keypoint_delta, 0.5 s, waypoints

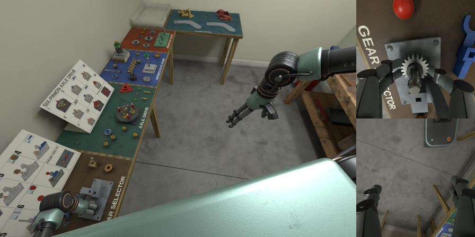R 275 487 324, 0 100 0, -97 0 -25, 126, tips 0 -75 146, 12 74 147, -12 74 147. L -431 842 44, 1 100 1, -95 1 32, 46, tips 0 31 145, 12 -32 146, -12 -31 147. Base. Camera 884, 0 83 56, 100 0 0

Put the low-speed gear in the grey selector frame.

R500500500500500500500500500 L500505500488501504512501496t500507500i500495500m500494500 B500500500
